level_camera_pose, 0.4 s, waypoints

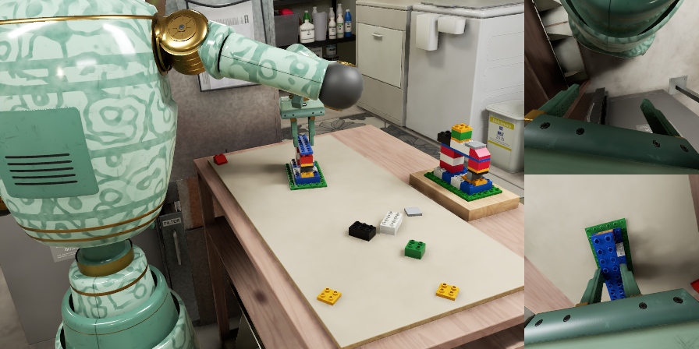R 75 457 1206, 1 100 0, -100 1 -5, 31. L -420 659 1181, 0 100 0, -100 0 7, 110. Base. Camera 1321, -3 41 91, 100 8 0
R519614551501600500400501495031 L395665545500600500400500507110 B500500500

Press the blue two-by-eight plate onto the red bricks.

R518615552501600500400501495021
